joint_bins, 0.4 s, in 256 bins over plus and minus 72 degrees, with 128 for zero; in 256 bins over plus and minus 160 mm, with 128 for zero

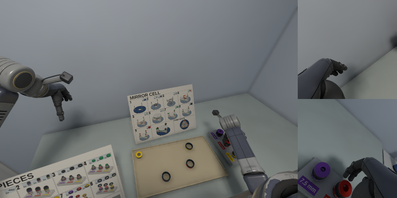R joints 75 38 -61 77 -1 -83 68, 426 -567 65, 0 1 -100, 10 -99 -1, 43, tips 15 18 124, 24 76 125, 6 76 125, -10 41 63, -22 40 57. L joints 39 77 -52 92 51 -98 34, 567 210 365, 0 0 -100, -100 0 0, 96, tips 15 12 123, 21 -106 124, 4 -106 125, -13 -107 122, -28 -104 102. Torso joints 683. Base. Camera 117 -21 716, 75 -19 -63, -24 -97 0

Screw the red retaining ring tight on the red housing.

158 132 113 133 178 166 40 115 128 128 128 128 128 128 128 128 128 128 127 129 129 128 129 128 128 128 128 128 128 128 255 128 128 128 128 128 128 128 128 128 128 128 128 128 128 128 128 128 128 128
